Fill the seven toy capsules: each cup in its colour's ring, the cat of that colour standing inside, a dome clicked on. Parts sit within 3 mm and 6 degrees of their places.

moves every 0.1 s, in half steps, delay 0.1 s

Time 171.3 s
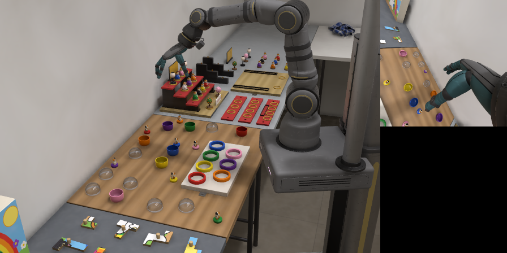C528 R483644618500600500400500496081t513490603i518589604m503590605e577588583

hold
hold
hold
hold
hold
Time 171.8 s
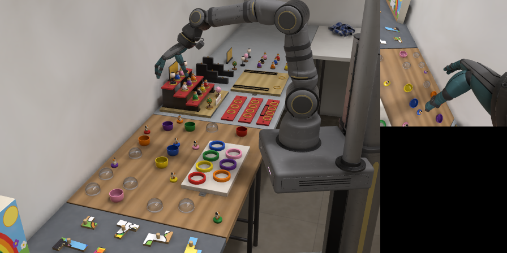C528 R483644618500600500400500496081t513490603i518589604m503590605e576588583

R496516499500508500500t500504501i500497501m500496500
R492534497500516500500t500509501i500491501m500491500
R487560494500526500500t500504501i500496501m500499500
R483576492500534500500t500520502i500487502m500492500
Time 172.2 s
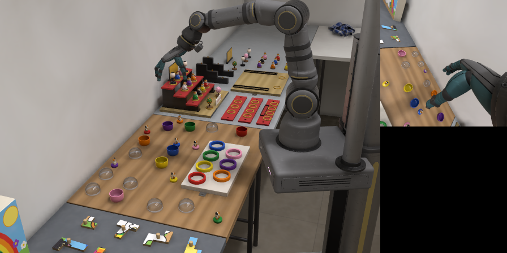C528 R482647617500600500400500502075t513495605i518583606m503584605e576588582

R481588490500540500500t500504500i500498500m500496500
R479596491500544500500i500498499
R477600491500546500500i500503499
R477604491500546500500t501517500i500490501m500492500
